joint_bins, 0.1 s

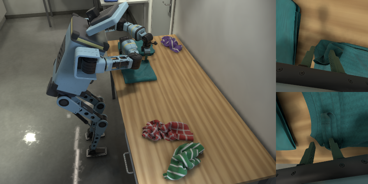R joints 105 -13 -90 86 74 -79 101, 362 204 832, 0 22 -97, -3 -97 -22, 39. L joints 113 32 -93 89 -102 95 -125, 553 204 835, 0 22 -98, -6 -97 -22, 39. Torso joints 377. Base. Camera 98 -1506 1893, 17 75 -64, 98 -22 0

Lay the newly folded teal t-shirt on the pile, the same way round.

130 128 129 129 129 129 129 96 130 128 128 128 128 131 128 91 128 128 128 128
